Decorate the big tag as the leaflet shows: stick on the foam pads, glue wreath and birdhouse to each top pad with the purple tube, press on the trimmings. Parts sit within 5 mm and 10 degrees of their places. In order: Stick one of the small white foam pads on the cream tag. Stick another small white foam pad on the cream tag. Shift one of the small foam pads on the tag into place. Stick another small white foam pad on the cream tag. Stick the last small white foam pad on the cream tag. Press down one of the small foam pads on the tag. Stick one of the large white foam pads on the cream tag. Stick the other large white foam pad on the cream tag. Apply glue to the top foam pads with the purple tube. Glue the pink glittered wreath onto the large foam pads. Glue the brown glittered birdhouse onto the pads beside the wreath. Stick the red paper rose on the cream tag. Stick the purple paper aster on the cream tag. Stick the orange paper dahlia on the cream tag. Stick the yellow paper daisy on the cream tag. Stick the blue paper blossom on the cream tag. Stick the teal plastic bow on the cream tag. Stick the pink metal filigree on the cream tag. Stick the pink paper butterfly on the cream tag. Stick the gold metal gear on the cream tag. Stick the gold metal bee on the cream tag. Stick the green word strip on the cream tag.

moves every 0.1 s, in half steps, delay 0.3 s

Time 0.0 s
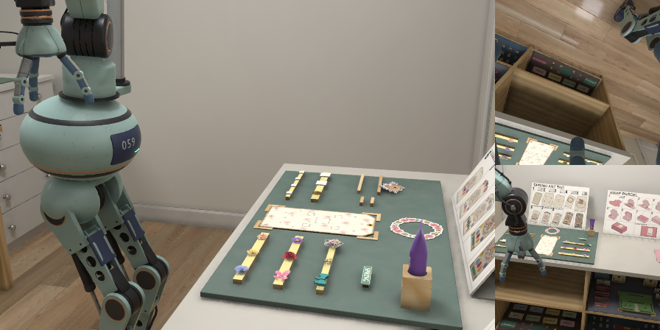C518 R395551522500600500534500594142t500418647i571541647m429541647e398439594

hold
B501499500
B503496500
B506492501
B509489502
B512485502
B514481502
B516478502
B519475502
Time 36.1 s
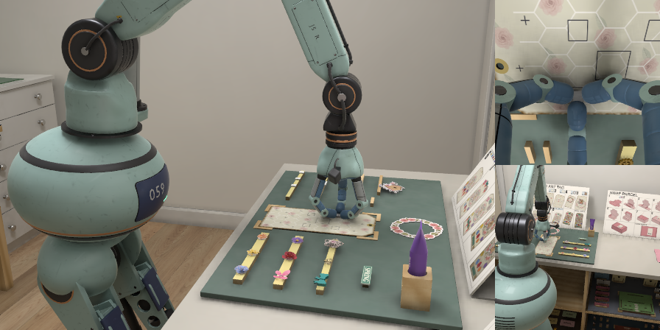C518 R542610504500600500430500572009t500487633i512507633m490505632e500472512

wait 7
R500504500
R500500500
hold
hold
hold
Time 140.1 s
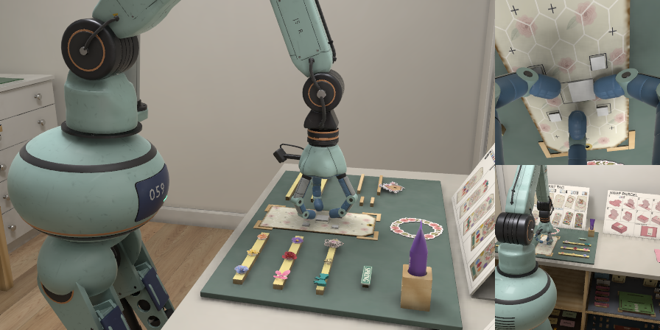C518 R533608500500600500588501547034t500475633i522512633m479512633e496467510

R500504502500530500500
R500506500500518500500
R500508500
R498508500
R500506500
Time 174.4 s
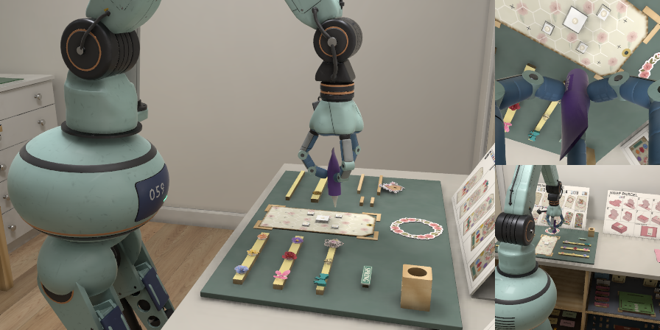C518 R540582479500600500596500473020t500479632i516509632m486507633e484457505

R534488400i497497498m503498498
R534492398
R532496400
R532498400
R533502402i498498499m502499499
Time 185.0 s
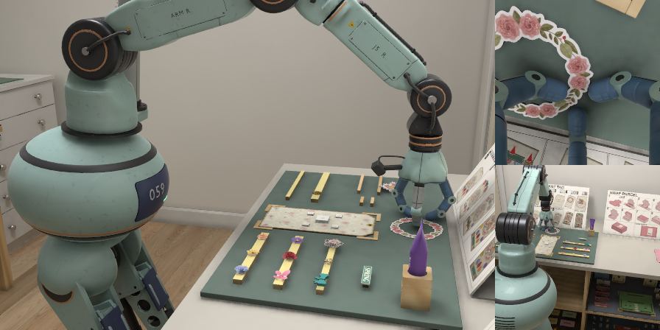C518 R582611498500600500542500591021t500482632i516510632m484509632e512497512

Rt500502498i497498498m502498498
Rt500504498i495497497m503497497
R500498500
R500496500
R500492500
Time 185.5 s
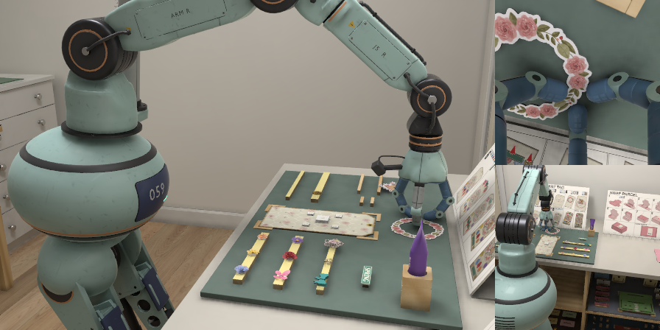C518 R582611498500600500542500591018t500481632i515509632m487508632e512497512

R498490500i498496498
R492486501
R482482504
R463478510500498500500
R443480514
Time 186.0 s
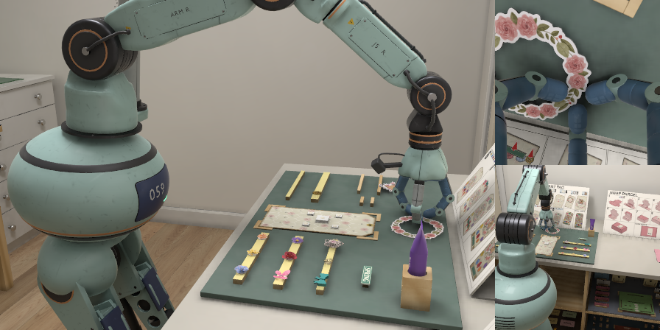C518 R581610498500600500542500591017t500481633i513509632m487508632e512495512

R429484517500498502500
R419488518500496502500
R416490520
R414494521500496500500
R416498520500496502500
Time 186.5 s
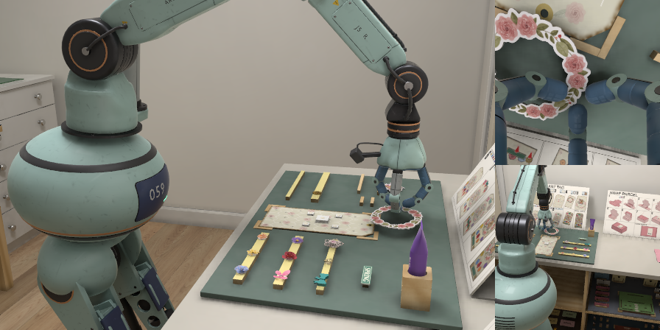C518 R567605502500600500541500591017t500481633i514509632m487508632e505479513

R420500520i499496499m502496498
R429504517500498502500
R443508514
R463510508500498502500
R480510504
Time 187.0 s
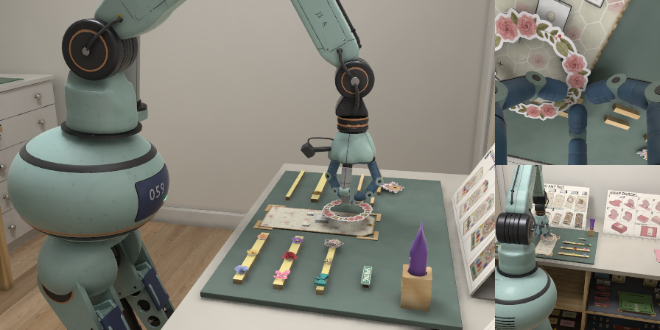C518 R544604507500600499538500593017t500481633i514509632m487507632e497467515

R492506503
hold
R500500500
hold
hold
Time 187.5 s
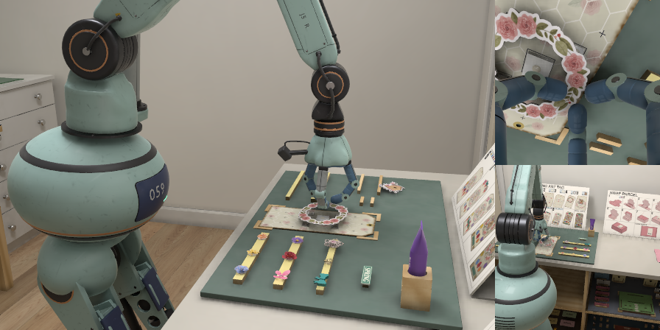C518 R537606509500600499537501593017t500481633i514508632m487507632e496466516

R502504500498502502500t500505496i499497499m501497499
R502506502495504507500
R502510502491506509500
R502512502491506507500
R502512500494504505500
R502510500
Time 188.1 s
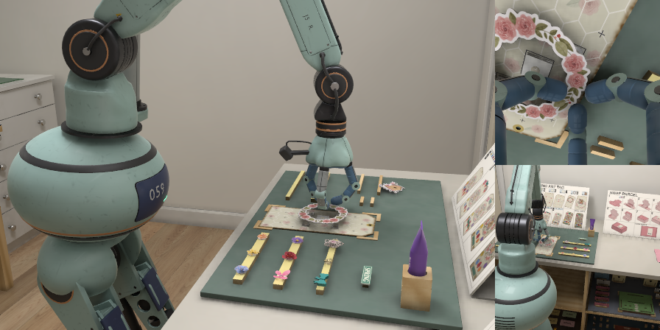C518 R537607509496600496539506592017t500481633i514508632m487507632e498468517

R500508500498500500500
R500506500
R500506502
hold
hold
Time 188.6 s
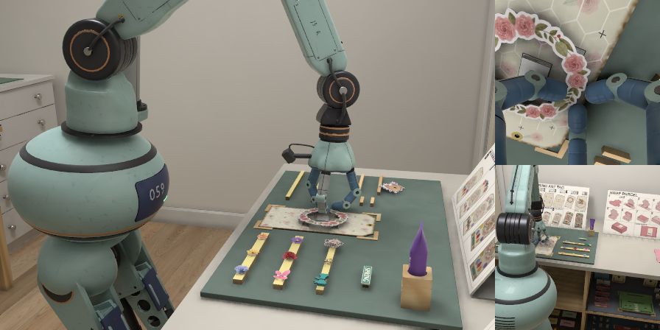C518 R538610509493600493540509591017t500481633i514508632m487507632e500471518

hold
Rt500503498i500498499m500498499
Rt500500501i499500500m501500500
R500498498t500498500i502501500m498501500
Rt500495500i504502500m496502500
Rt500496499i505503500m494503500
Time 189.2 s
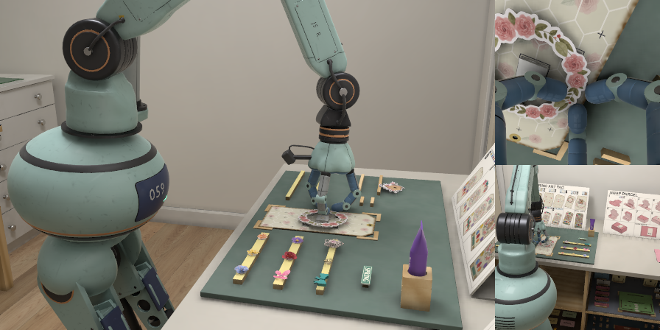C518 R538610509493600493540509591017t500481633i514508632m487507632e500471518

Rm495503500
Rt500501500
hold
Ri501500500
hold
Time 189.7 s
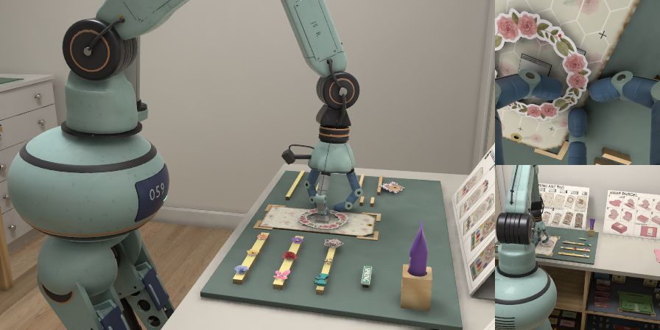C518 R538610509493600493540509591028t500477632i518511632m482510632e500471518

R500498500t500494500i505503500m495503500
R500494500t500488504i515509510m484509510
R500490500t500486508
R498486498t500488508m490506507
R495484492502502500500m493504504
R494482484504506498500m496503502
R492484477504508496500t500497502i501500500m499501501
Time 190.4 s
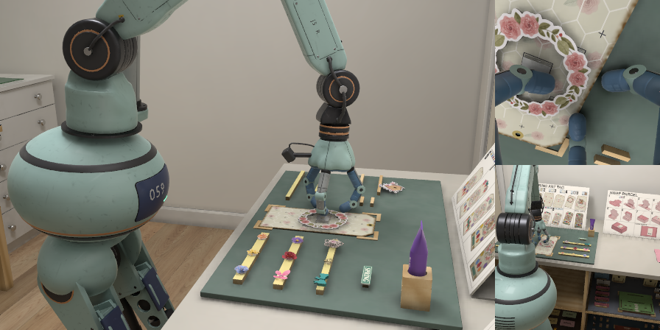C518 R537608509494600493541509591059t500463640i533520642m468518641e499469518

R489490471505510493500t500500499m500500499
R489492471505510493500t500500499
R489496471506510495500
R491500475506508495500
R494504482
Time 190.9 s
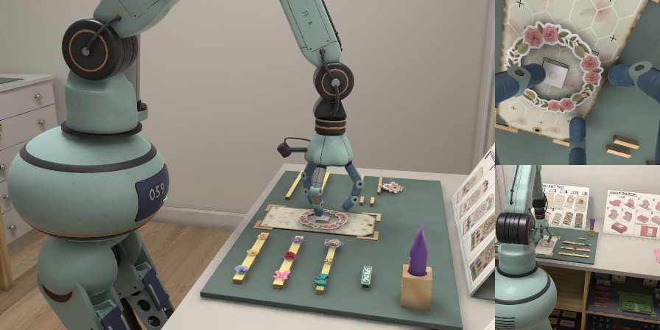C518 R535604503498600497548503588064t500460642i534520642m465520642e495465513

R495504488
hold
hold
hold
R500506500
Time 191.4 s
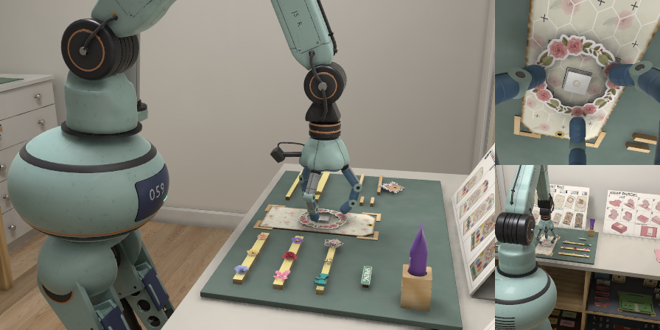C518 R534605499500600500551500586064t500460642i535520642m465520642e494465510

R500510500
R500512502
R500510502
R500506500
R500506500
R500508500
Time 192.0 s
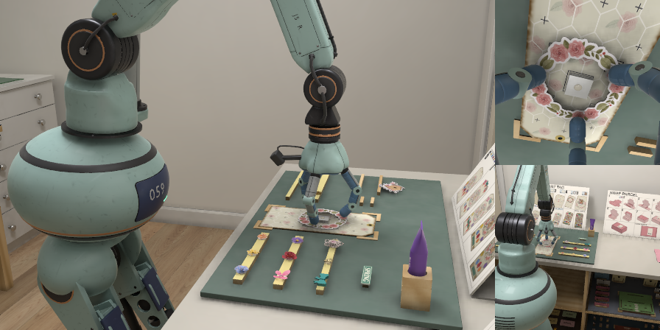C518 R534607499500600500551500586064t500460641i535520642m465520641e495466510

R500510500
R500514500m500500501
R500516500
Rt500501501
R500516500
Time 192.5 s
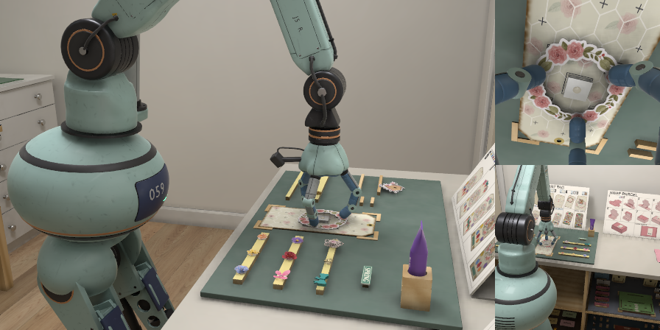C518 R534607499500600500551500586064t500460641i535520641m465520641e495467509

Ri500501502m501500502
hold
hold
Rt500501501m500499501
hold
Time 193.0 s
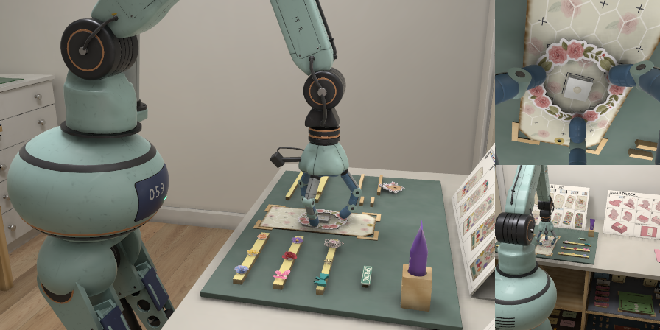C518 R534607499500600500551500586064t500460642i535520641m465520642e495467510

hold
R500518500i500501502m500499501
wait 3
Ri501501502
hold
Rt500501500
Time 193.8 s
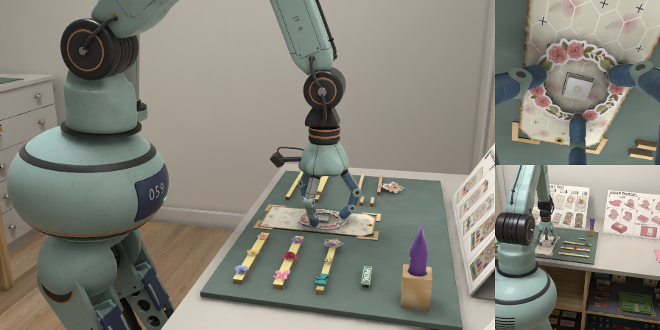C518 R534607499500600500551500586064t500460642i534520641m465520642e495467510

hold
Rt500502500i501501503
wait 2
Rt500502500
hold
R500512500
R500502500i502502502
R500494500m501499501
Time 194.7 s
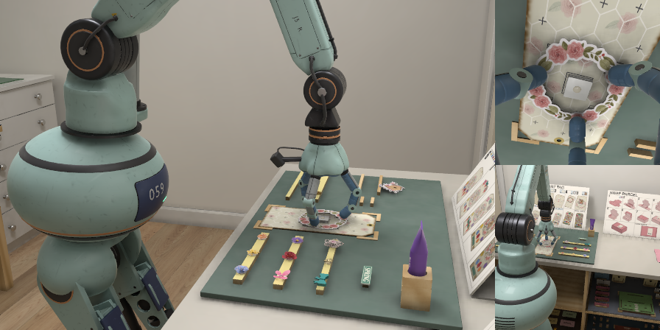C518 R534607499500600500551500586063t500461642i534520642m465520642e495467509

R500490498t500499500m501500501
R504484504t500498500i500500499m500500499
R511482511500502500500m500501499
R527480525500504502500i499499498
R545482544500506504500
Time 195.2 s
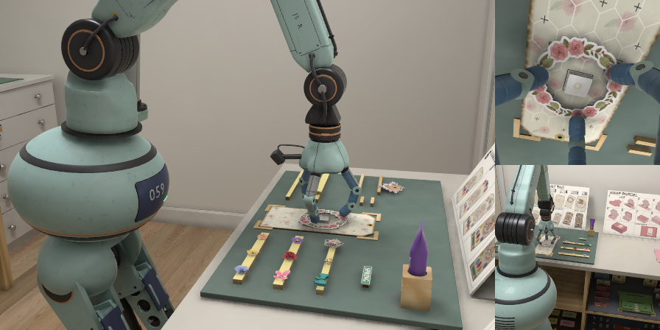C518 R534604499500600500551500586064t500461642i535521643m466519642e494465510

R560484556503508506500
R567488564503510508500
R569492566503510508500
R571494567503510506500
R571496567501510506500
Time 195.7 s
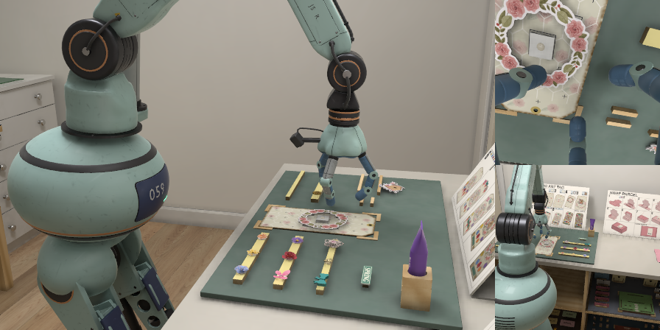C518 R547600511495600501556502583063t500460642i534520642m466520642e497468517

R571500567501510506500
R571502569503510506500
R571504567503510506500
R567506564503508506500
R560510558501508506500
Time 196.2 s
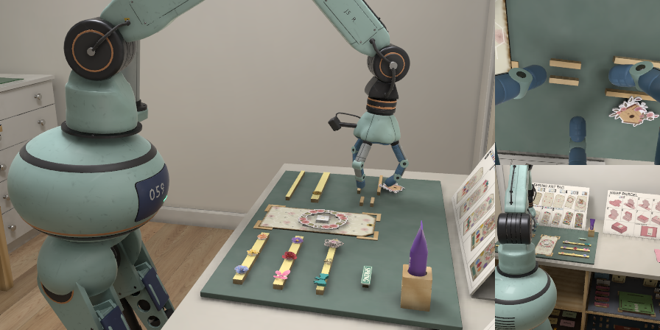C518 R568599531488599503564506576063t500460642i534520642m466520642e507480527

R547510544500506504500
R531512527502504502500
R515510513
hold
hold
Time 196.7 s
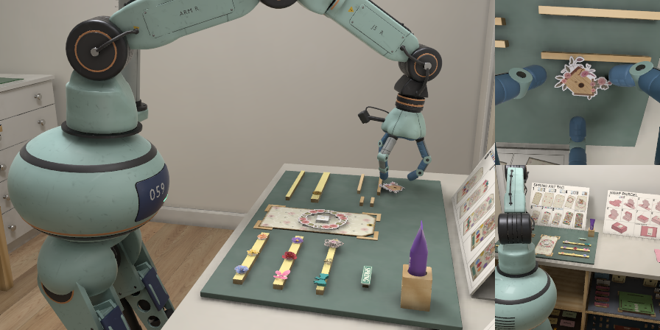C518 R581601543484599504568508573063t500460642i534520642m466520642e514498534

hold
Rt500502498i496497494m504497494
R498506498500498500500t500505495i497498496m503498496
R498510496t500504499i496498500m503498500
R498510496502498500500t500500499i499499498m501500498
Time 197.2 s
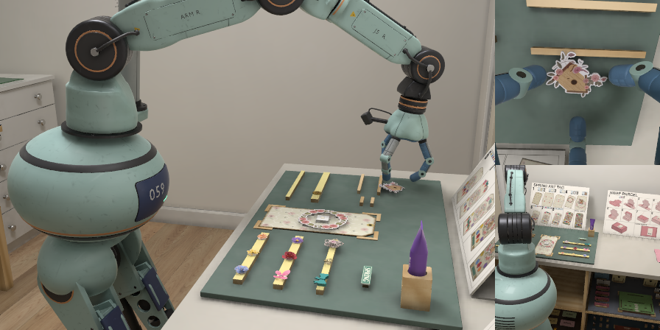C518 R581602543484599505568508573061t500461641i533519640m467519641e514499534

R498510496t500501499i499499499m501500499
R498510496t500501501i496498498m504498498
R498510496t500499500i500500499m500500499
R498510498t500500499
R498510500t500503498i498499499m502498499
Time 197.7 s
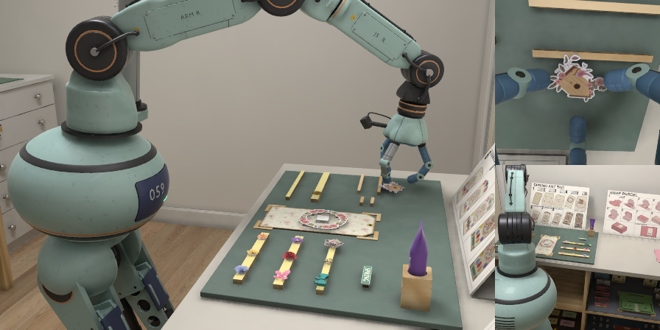C518 R580604542484599505567507574053t500465638i529517637m471517637e515500533

R498510502t500501498i501501500m499500500
R498510502
R498510500i502501500m498501500
R498508500
R498506500
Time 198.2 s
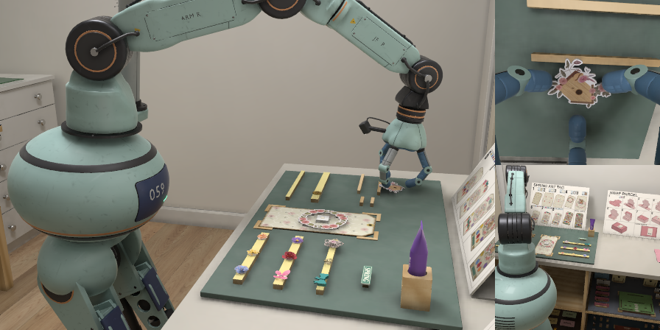C518 R580607542484599505567507574051t500466637i529517636m471517636e515501533

hold
R500502500
R500504500
hold
R500504500
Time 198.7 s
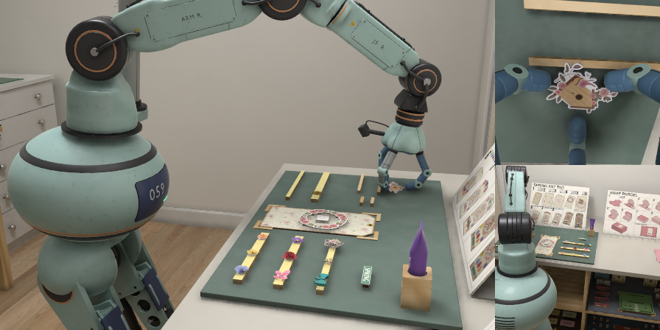C518 R579608542484599505567507574053t500465636i530517636m470517636e515501533

hold
R498502500
R498504500
hold
R500500500
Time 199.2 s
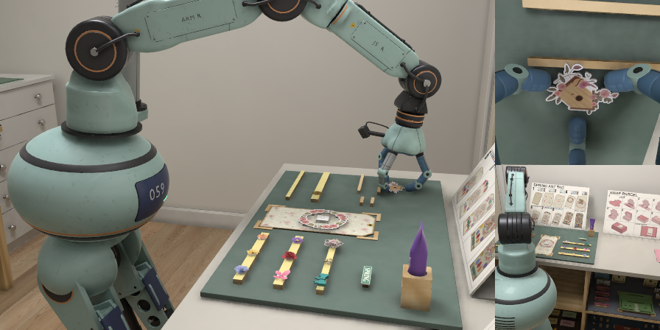C518 R579609542484599505567507574053t500465636i530517636m470517636e515502533

hold
Rm499501501
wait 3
R500504500t500501499i497498497m503499497
R498506500t500505496i496498496m504498496
R498508500i496498497m504498497
Ri496498499m504498499
R500502500i496497500m504497500
